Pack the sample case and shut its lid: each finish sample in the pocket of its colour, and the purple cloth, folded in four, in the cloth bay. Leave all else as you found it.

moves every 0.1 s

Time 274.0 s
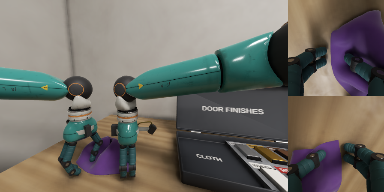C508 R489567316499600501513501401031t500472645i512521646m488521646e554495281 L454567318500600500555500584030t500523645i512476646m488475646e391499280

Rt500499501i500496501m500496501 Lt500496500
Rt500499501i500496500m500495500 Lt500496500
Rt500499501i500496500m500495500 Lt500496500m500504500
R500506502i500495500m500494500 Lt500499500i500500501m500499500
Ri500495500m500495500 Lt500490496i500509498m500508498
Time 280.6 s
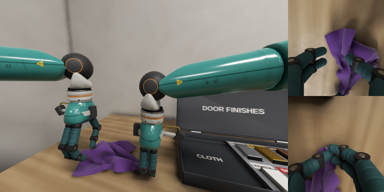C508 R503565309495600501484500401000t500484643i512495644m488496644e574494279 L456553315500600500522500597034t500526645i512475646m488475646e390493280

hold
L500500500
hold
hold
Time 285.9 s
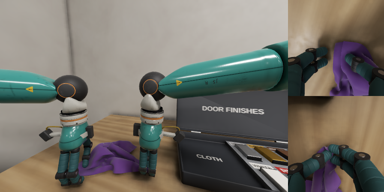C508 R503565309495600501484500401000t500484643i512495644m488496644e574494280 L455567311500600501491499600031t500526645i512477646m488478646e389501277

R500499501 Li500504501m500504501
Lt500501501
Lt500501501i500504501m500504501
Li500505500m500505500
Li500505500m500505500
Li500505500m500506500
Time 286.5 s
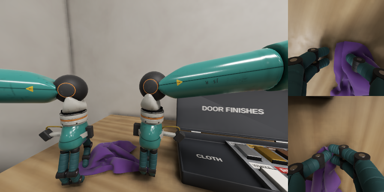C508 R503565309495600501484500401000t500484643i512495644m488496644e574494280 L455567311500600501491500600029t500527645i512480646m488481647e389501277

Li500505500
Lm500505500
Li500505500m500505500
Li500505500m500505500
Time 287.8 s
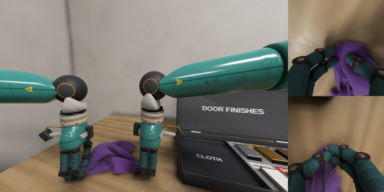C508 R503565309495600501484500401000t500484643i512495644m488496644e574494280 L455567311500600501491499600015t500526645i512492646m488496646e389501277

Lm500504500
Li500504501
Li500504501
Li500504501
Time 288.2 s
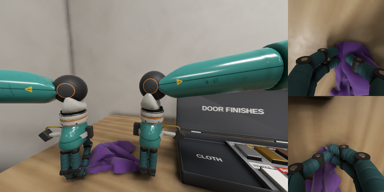C508 R503565309495600501484500401000t500484643i512495644m488496644e574494280 L455567311500600502491498600011t500526645i512496646m488499646e389501277

Li500504500m500501500
Lt500490498i500507497m500508497
Lt500478492i500514492m500516491
R500498501 L499507499t500470486i500520487m500522486
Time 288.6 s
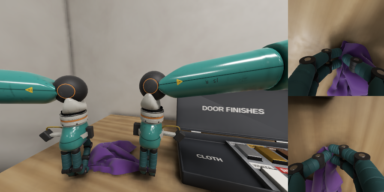C508 R503565309495600501484500401000t500484643i512495644m488496644e574494279 L455567311500600502491498600000t500519642i512503643m488504644e389501277

R500485500502498500500 L499492497499500501500t500474488i500517489m500519488
R501471500504495501500 L499476496502499501500t500476489i500516491e496484501
R503460500505494501500 L501462497504498500500m500518489
R505457500505493501500 L503457496504498500500t500477489i500514492
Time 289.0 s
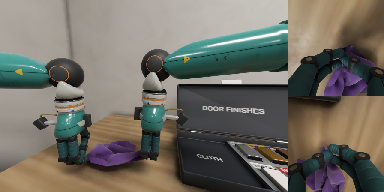C508 R504551309493600507491506401000t500484643i512495644m488496644e578487279 L455556310499600506489494599000t500517642i512506642m488505644e387495277

R506455500505493501500 L505454494505498500500
R507454501506493500500 L505451492506498500500i500514491
R508454501506492500500 L506450490506497500500i500515491
R508453501506492500500 L507449489506497500500
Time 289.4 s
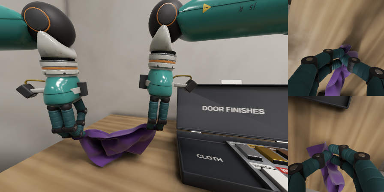C508 R508531310491598515502515401000t500484643i512495644m488496644e583476278 L458534306499599516485484598000t500517643i512506642m488504644e386486278

R508453501506493500500 L507450490506497500500
R508453501506493500500 L507450490505498500500
R508453501506492500500 L507450490505498500500e507470504
R508453501506492500500 L507450489506497500500e507461501
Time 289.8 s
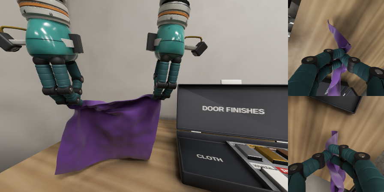C508 R511510310489597523513525404000t500484643i512494644m488496644e588465275 L461512302499597525482475595000t500517643i512506642m488504644e389475279

R508452501506492499500 L507449489506497500500e507455498
R508457501506493499500 L507453490505498500500e507460497
R505473501 L504471495503499499500e504477497
L501490499501499500500
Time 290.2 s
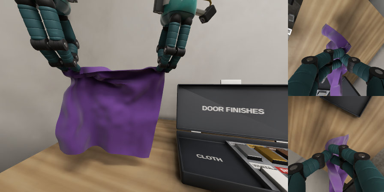C508 R513495311488595529521531407000t500484643i512494644m488496644e590456272 L463496299498595531479469593000t500516643i512506642m488504644e391459278

R500501501
L500500501500500500500
hold
hold
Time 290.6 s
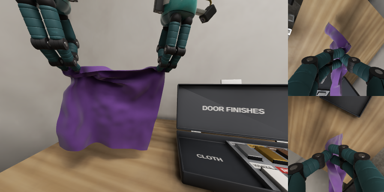C508 R514495311488595529521531407000t500484643i512494644m488496644e590456272 L463496299498595531479469593000t500516643i512506642m488504644e391458278

L500501500
hold
hold
hold
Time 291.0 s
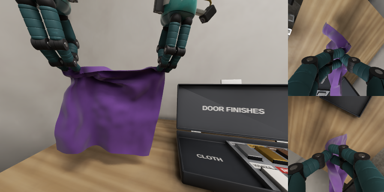C508 R514495311488595529521531407000t500484643i512494644m488496644e590456272 L463496299498595531479469593000t500516643i512506642m488504644e391458278

hold
hold
hold
hold
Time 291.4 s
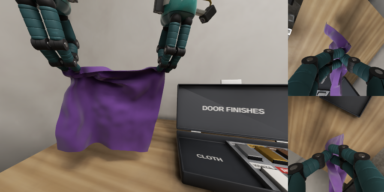C508 R514495311488595529521531407000t500484643i512494644m488496644e590456272 L463496299498595531479469593000t500516643i512506642m488504644e391458278

hold
hold
hold
hold
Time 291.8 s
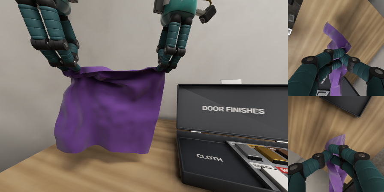C508 R514495311488595529521531407000t500484643i512494644m488496644e590456272 L463496299498595531479469593000t500516643i512506642m488504644e391459278

hold
hold
hold
hold
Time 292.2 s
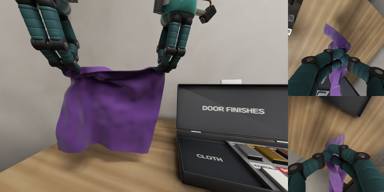C508 R514495311488595529521531407000t500484643i512494644m488496644e590456272 L463496299498595531479469593000t500516643i512506642m488504644e391459278

hold
hold
hold
hold
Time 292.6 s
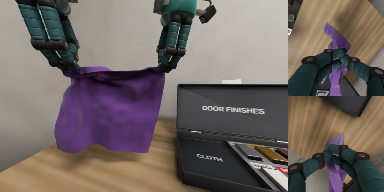C508 R514495311488595529521531407000t500484643i512494644m488496644e590456272 L463496299498595531479469593000t500516643i512506642m488504644e391459278

hold
hold
hold
hold
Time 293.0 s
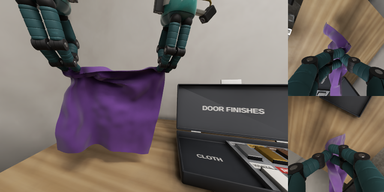C508 R514495311488595529521531407000t500484643i512494644m488496644e590456272 L463496299498595531479469593000t500516643i512506642m488504644e391459278

hold
hold
hold
hold
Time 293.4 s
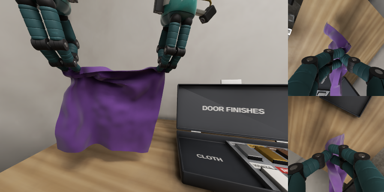C508 R514495311488595529521531407000t500484643i512494644m488496644e590456272 L463496299498595531479469593000t500516643i512506642m488504644e391459278

hold
hold
hold
hold
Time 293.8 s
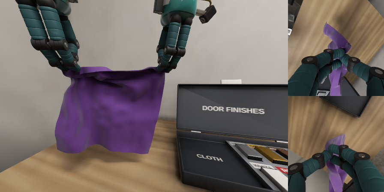C508 R514495311488595529521531407000t500484643i512494644m488496644e590456272 L463496299498595531479469593000t500516643i512506642m488504644e391459278

hold
hold
R499517502501500497500 L500520500500500501500
R498534505502501495500 L500541501499499503500
R497541511 L500550503499499503500
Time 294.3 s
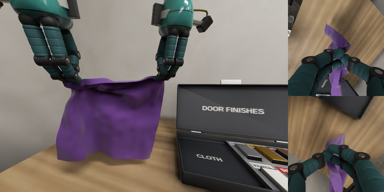C508 R513503312492595530521531407000t500484643i512494644m488496644e589459273 L463505299496595530479469593000t500516643i512506642m488504644e392463280

R496537517502501499500 L499548505500499503500
R496535522 L497545512501499502500
R495533524502500500500 L495543520502500501500
R494532526502500500500 L493540526
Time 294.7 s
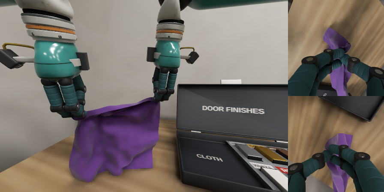C508 R511518321493595532521533408000t500484643i512494644m488496644e586467276 L462525305493595531479468592000t500516643i512506642m488504644e391473282

R494531527503500501500 L493537529502500500500e496518498
R494530529503500501500 L493536532503500501500e498516499
R494529529503500501500 L492535532503500501500
R493527531503500501500 L491533534503500500500
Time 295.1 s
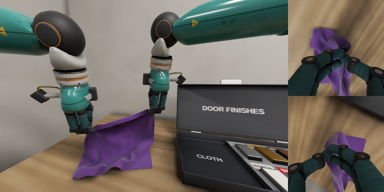C508 R508531333492593535521536409000t500484643i512494644m488496644e580476279 L459541318492594534479465591000t500516643i512506642m488504644e391481281

R493525532504500501500 L491531536504500500500
R493522533505500501500 L491527538506500501500t500477488
R493520534506500501500 L491524540507500502500
R492517536507500501500 L491521542507500501500
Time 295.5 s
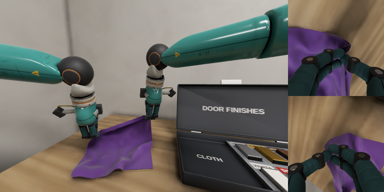C508 R505541347491591541520542411000t500484643i512494644m488496644e572482281 L455553334490591540480459589000t500516643i512506642m488504644e392489282

R493515532506500501500 L492517538506500501500
R498506510501500500500 L496507513501500500500e502501502
R504496484496500500500 L503496485496500499500e497493499
R507493471495500500500 L507492472493500498500
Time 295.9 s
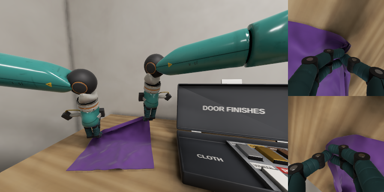C508 R504544352490590542520543412000t500484643i512494644m488496644e569484281 L453556340490591541480458588000t500516643i512506642m488504644e393490282

R507497468495500499500 L508495469491500498500
R507502469495501499500 L507500469490500498500
R507502470496500499500 L507500470490500497500
R507504470497500499500 L507501470490500497500
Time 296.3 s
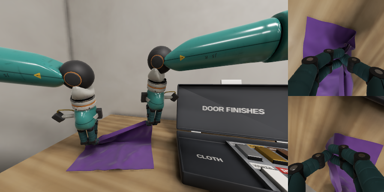C508 R507544338492593536520537409000t500484643i512494644m488496644e577483280 L457556326494596529479470593000t500516643i512507642m488504644e392489282

R506505471497500499500 L507502471491500498500
R504504482 L504502482494500499500
R501501494 L501501494
R500500500499500500500
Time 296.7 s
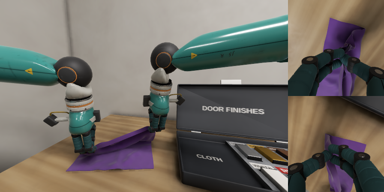C508 R509545330492594534521535409000t500484643i512494644m488496644e581484279 L458556318495598521479479595000t500516643i512507642m488504644e391489281

hold
hold
R496499516502500500500 L497496515505500501500
R493499532504500501500 L494494530510500502500
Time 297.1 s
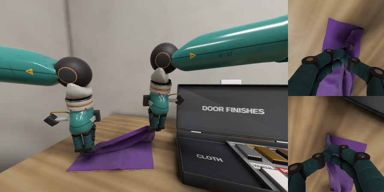C508 R508545333492594534521535409000t500484643i512494644m488496644e579484279 L458556321495597523479476595000t500516643i512507642m488504644e391489281

R491502539506500501500 L492495537512500503500
R492505538507500501500 L491497536512500503500e503497503
R492509537507500502500 L492500535512500503500
R493513536508500502500 L491504536512500503500
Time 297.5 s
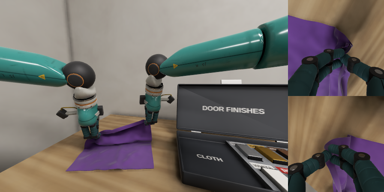C508 R505547350490590542520543412000t500484643i512494644m488496644e570486281 L454554337491591540480459589000t500516643i512507642m488504644e393488282

R493518534509500502500 L492509535511500502500
R493522532509500502500 L492513534511500502500
R493525530510500502500 L493517532510500502500
R494524527509500502500i500484489 L493519529509500502500t500477489i500514491m500518488
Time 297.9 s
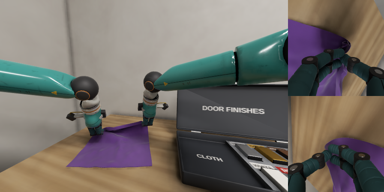C508 R501555364488584553518554418000t500484643i512494644m488496644e561493281 L451559352488584553481446582000t500516642i512507642m488504644e395493284

R497516516506500501500t500516493i500494495m500493495 L496512517506500502500t500485493i500504496m500507494
R499505506t500501499i500515501m500514501 Lt500499500i500483503m500486501
Rt500490502i500525502m500522502 Lt500510503i500475504m500475502
Rt500487503i500526503m500529503 L500500499t500514503i500473503m500474502
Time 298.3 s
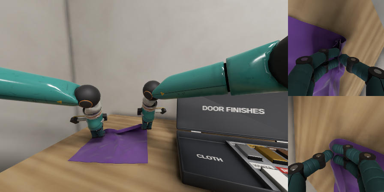C508 R501559368487581557518559421005t500484643i512506644m488506644e557496281 L450562356486581557482441579005t500516643i512494645m488493645e397496284

Ri500522502 Lt500511503i500479502m500479502
Rt500495501i500511501m500512501 Li500489501m500490501
Rm500504500 Lm500496500
R500497499499500500500 L500498499
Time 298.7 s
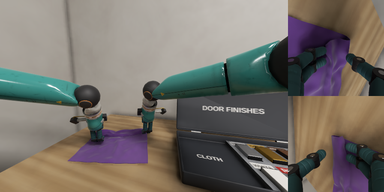C508 R500559368487581557518559421036t500473645i512525646m488526647e558496281 L450562356486581557482441579036t500527646i512475647m488474647e397496284

R501485494495501500500 L501487496495501499500
R502471488490502500500 L502475492490503499500
R502469479487503499500 L502471485487503499500e496475501
R501477470485504499500 L501476479486503499500
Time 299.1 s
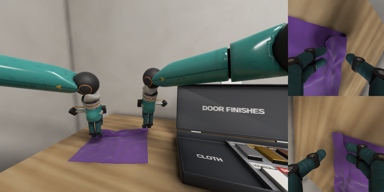C508 R501550363489587547516549414036t500472645i512526646m488526647e559490282 L450554352489587548484451586036t500527646i512474647m488474646e395489284

R502491462485504498500 L499486472485504498500
R501502458485504498500e510492500 L497496466484504498500
R501507455485504498500 L496502462484504498500
R501506455485504498500 L496504462485504498500
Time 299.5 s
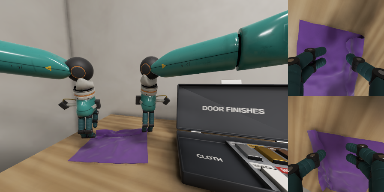C508 R502549345494596528511529405037t500472645i512526646m488526647e564486282 L450551338494596528489472595036t500527646i512474647m488474646e391485281

R501508454485504498500 L495506462486504498500
R501508455485504498500 L495506463486503498500
R501508455485504497500 L495506463486503497500
R501508458486503497500 L496505465486504497500
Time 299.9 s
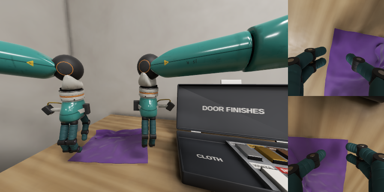C508 R503552325498600508506508400037t500472645i512526646m488526647e568488281 L447554321498600508493492599036t500527646i512474647m488474646e386484277

R500505474491502498500 L498503478
R500502491 L499502492497501499500
L500500500499500500500
hold
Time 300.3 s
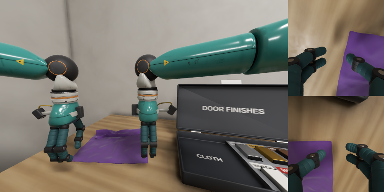C508 R503553318500600500504500400037t500472645i512526646m488526647e568489281 L447554315500600500496500600036t500527646i512474647m488474646e384484276

R500500500
R499502501 L499502502
R495512507500502500500 L493511510500502500500
R490524512500503500500 L486522519500504500500
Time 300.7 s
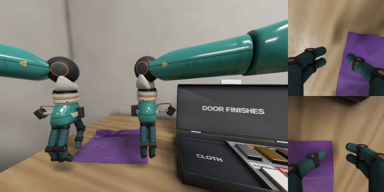C508 R502555319500600500503500400037t500472645i512526646m488526647e566490281 L446556317500600500497500600036t500527646i512474647m488474646e385485276

R489528512500503500500 L485526521500505500500
R492525509500503500500 L488525517500504500500
R497520505 L493522509
R500516502 L497519503
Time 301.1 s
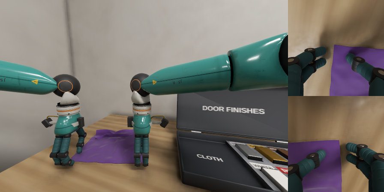C508 R499566323500600499500499400037t500472645i512526646m488526647e559495281 L441567324500600499502501600036t500527646i512474647m488474646e386490277

R500510500 L500510501501500500500
Lt500501500
Rt500504500i500497500m500496500 Lt500496500i500504500m500503500
Ri500496500 Lm500504501
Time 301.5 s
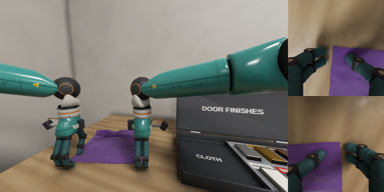C508 R499568324500600500499500400036t500472645i512525646m488526646e559496281 L441567325500600500502500600034t500526645i512474646m488474646e386491277

hold
Rt500504500i500496500m500496500 Lt500495500
Rt500504500i500496500m500496500 Li500504500
Lt500495500i500504500m500504500
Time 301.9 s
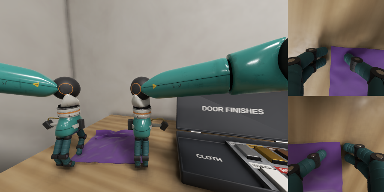C508 R499567324500600501499501400031t500474645i512520646m488523646e559496281 L441567325500600500502500600030t500523645i512478646m488474646e386491277

Rt500505500i500496500m500496500 Lt500495500m500500501
Rm500496500 Li500504500
Ri500496500 Lt500495500
Rt500505500m500496500 Lt500495500i500504500m500500501
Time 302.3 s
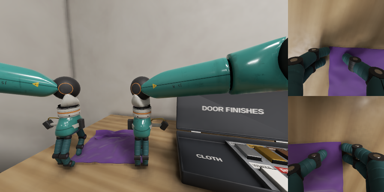C508 R499567324500600501499501400026t500475645i512517646m488519646e559496281 L441567325500600500502500600025t500520645i512482646m488473646e386491277

Ri500496501m500496501 Lt500495500i500504500
Rt500505500i500496501 Lt500495500
Rt500505500i500496500m500496500 Lt500495500i500504500m500500501
Rt500506500i500495500m500495500 Lt500495500
